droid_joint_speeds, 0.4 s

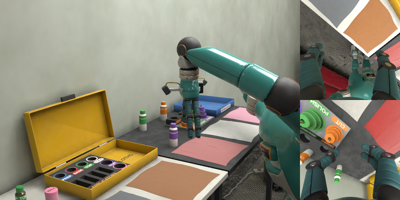R joints 120 121 -64 118 -66 100 116, 386 -421 138, 10 1 -100, -6 100 0, 53, tips 0 -36 146, 12 35 146, -12 35 147. L joints 159 71 -93 86 -58 107 -40, 502 208 247, 0 0 -100, 0 -100 0, 126, tips 0 75 145, 12 -74 147, -12 -74 147. Torso joints 305. Base. Camera 708 1255 597, -8 -97 -24, -100 9 -3

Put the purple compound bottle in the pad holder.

[0.08, -0.55, 0.09, 0.03, -0.08, -0.01, 0.54, 0.57, 0.000, 0.000, 0.000, 0.000, 0.000, 0.000, 0.000, 0.000, 0.000, 0.00, 0.00, 0.00, 0.00, 0.00, 0.00, 0.00, 0.00, 0.000, 0.000, 0.000, 0.000, 0.000, 0.000, 0.000, 0.000, 0.000, 0.000, 0.000, 0.000, 0.000]
